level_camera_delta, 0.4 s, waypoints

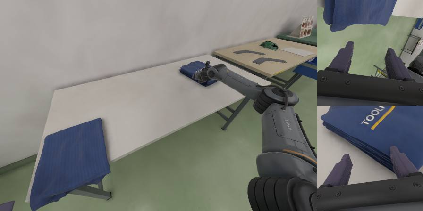R 332 462 779, 13 55 82, 99 -1 -14, 78. L -428 425 -13, 70 62 37, 54 -79 29, 65. Base. Head -43 46. Camera 1332, 0 72 70, 100 0 0

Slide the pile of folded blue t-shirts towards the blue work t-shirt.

R479503471498500502501 L499500498500500500500 B500500500
